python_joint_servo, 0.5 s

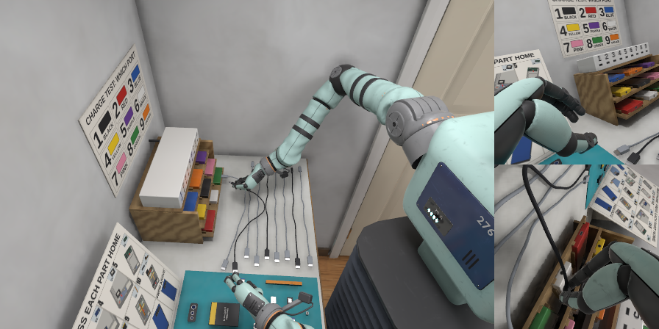R joints 3 82 -50 105 112 30 -117, 404 -464 77, 66 -49 -57, 59 80 0, 0, tips 13 29 105, 14 46 106, 5 37 59. L joints 44 28 -66 92 12 -14 80, 450 -99 142, 3 -72 -69, -78 42 -47, 26, tips 13 -20 104, 18 -58 105, 4 -58 105. Torso joints 320. Base. Camera 505 225 875, -14 -69 -71, -98 19 0
right.servo_j([0.057, 1.438, -0.864, 1.827, 1.960, 0.519, -2.040])
right.gripper.move(0.000)
right.move_thumb(0.013, 0.029, 0.105)
right.move_index(0.014, 0.046, 0.106)
right.move_middle(0.005, 0.037, 0.059)
left.servo_j([0.777, 0.490, -1.157, 1.607, 0.216, -0.245, 1.393])
left.gripper.move(0.026)
left.move_thumb(0.013, -0.020, 0.104)
left.move_index(0.018, -0.058, 0.105)
left.move_middle(0.004, -0.058, 0.105)
torso.move(0.320)
base.move(0.000, 0.000, 0.000)

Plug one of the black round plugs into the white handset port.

right.servo_j([0.216, 1.376, -1.007, 1.625, 1.033, 0.403, -1.204])
right.move_thumb(0.013, 0.033, 0.103)
right.move_index(0.014, 0.042, 0.105)
left.servo_j([0.777, 0.491, -1.157, 1.606, 0.216, -0.244, 1.393])
left.move_index(0.018, -0.059, 0.105)
